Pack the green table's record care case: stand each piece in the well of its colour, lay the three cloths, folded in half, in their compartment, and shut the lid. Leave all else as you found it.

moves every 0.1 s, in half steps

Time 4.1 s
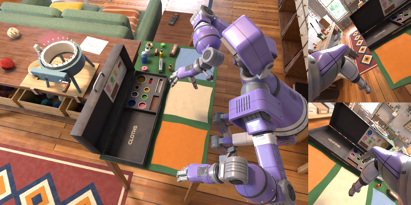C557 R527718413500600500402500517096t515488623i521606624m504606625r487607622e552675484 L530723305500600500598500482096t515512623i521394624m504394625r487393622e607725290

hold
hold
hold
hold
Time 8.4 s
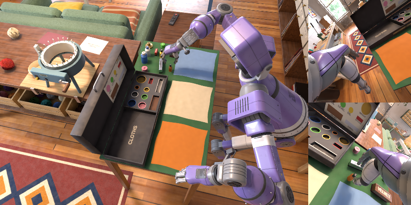C557 R514752487500600499403500523044t515518624i524576625m506577625r490540566e593706535 L530723305500600500598500482096t515512623i521394624m504394625r487393622e606725289

R500512500t500503500i500497500m500497500
R500528500t500504500i500496500m500496500
R502542501t500501500i500500501m500500501
R501544503502502501500t500510499i499496500m500497500r500500498
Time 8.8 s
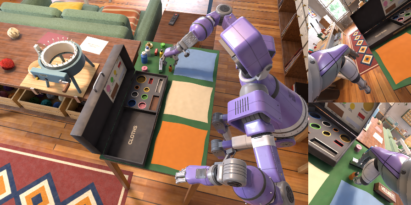C557 R514758487500600500403500523039t515520624i524574626m506574625r490540566e593708535 L530723305500600500598500482096t515512623i521394624m504394625r487393622e606725289

R501542503t500501500i500498500m500498500r500500499
R502536501t500507499i500495499m500495499
R500528500t500497500i501500500m500499500r500500501
R502522501i500501500
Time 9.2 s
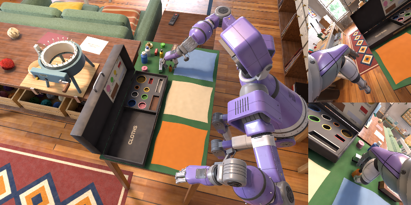C557 R514765487500600500403500523031t515524624i524571625m506571625r490540566e592711535 L530723305500600500598500482096t515512623i521394624m504394625r487393622e606725289

Rt500496501
R500504500
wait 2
Rt500504500i500498500m500498500
Rt500506500i500496500m500495500
